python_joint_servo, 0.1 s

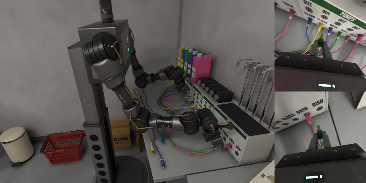R joints 18 -2 12 85 -19 -79 3, 609 -267 84, 41 8 -91, 10 -99 -5, 16. L joints 15 1 -19 105 -45 -103 85, 513 135 148, 41 13 -90, 38 -93 4, 16. Torso joints 928. Base. Camera 293 -913 745, -11 88 -46, 99 9 -6
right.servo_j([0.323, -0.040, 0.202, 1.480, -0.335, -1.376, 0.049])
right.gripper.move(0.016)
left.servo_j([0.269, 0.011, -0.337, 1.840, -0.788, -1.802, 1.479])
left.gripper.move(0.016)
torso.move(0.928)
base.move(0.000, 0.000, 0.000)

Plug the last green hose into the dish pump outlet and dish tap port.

right.servo_j([0.384, -0.001, 0.196, 1.352, -0.362, -1.309, 0.000])
right.gripper.move(0.000)
left.servo_j([0.408, -0.007, -0.480, 1.641, -0.783, -1.721, 1.530])
left.gripper.move(0.000)
